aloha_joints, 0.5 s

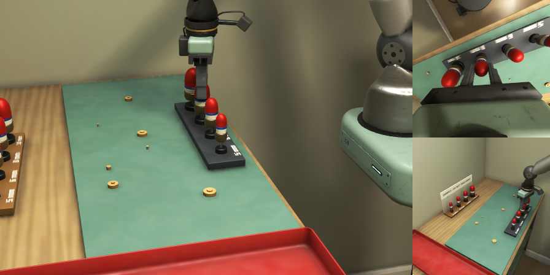R joints 55 19 47 120 -19 48 20, 440 -102 960, 0 0 -100, 29 96 0, 31. Torso joints 498. Camera 738 1160 1435, -22 -89 -41, -97 24 -1
[0.965, 0.338, 0.827, 2.098, -0.335, 0.837, 0.353, 0.28, 0.498]

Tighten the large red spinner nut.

[0.733, 0.280, 0.548, 2.099, -0.200, 0.811, 1.381, 0.00, 0.498]
